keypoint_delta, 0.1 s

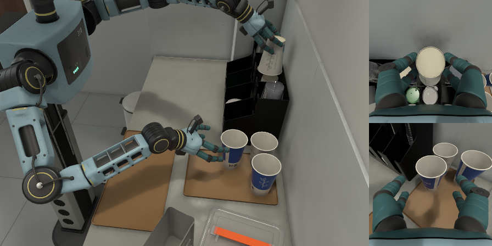R 90 706 689, 77 50 40, 46 1 -89, 95, tips 19 -56 131, 19 56 131, -19 56 131, -19 -56 131. L 310 502 972, 76 64 -10, -13 0 -99, 47, tips 19 32 131, 19 -31 131, -19 -34 131, -19 33 131. Base. Camera 855, 0 67 74, 100 0 0

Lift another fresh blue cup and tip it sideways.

R532520516498499504502500496t500500500i500500500m500500500r500500500 L502518500499501504498501495t500499500i500502500m500504500r500496500 B500500500
